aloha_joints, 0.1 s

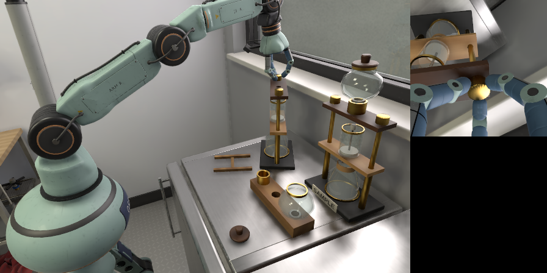R joints -8 55 24 -1 85 -17, 713 96 300, 20 2 -98, 89 41 19, 21, tips 0 -19 146, 18 7 147, -15 10 146. Torso joints 314. Base. Camera 197 -715 589, 23 85 -48, 94 -32 -11
[-0.137, 0.954, 0.425, -0.016, 1.483, -0.290, 0.15, 0.000, -0.019, 0.146, 0.018, 0.007, 0.147, -0.015, 0.010, 0.146, 0.314, 0.000, 0.000, 0.000]

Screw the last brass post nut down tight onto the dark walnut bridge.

[-0.138, 0.965, 0.403, -0.016, 1.493, 0.128, 0.04, 0.000, -0.010, 0.142, 0.002, 0.004, 0.140, -0.004, 0.003, 0.140, 0.314, 0.000, 0.000, 0.000]
